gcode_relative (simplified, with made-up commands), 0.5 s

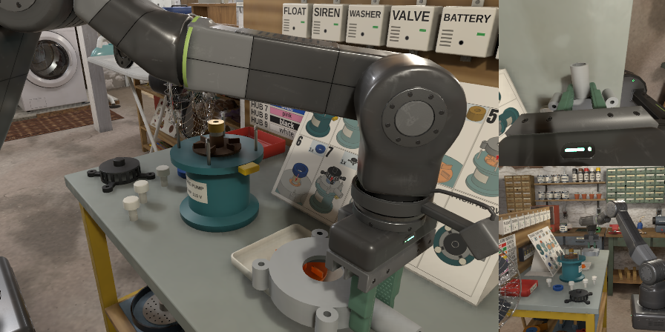R 449 -528 87, 0 0 -100, -100 0 0, 29. Base. Camera 156 -691 396, 57 72 -41, 78 -62 -1

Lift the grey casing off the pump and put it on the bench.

G91 G1 X-11.9 Y-54.8 Z-62.0 A0.0 B0.0 C0.0 S0.0
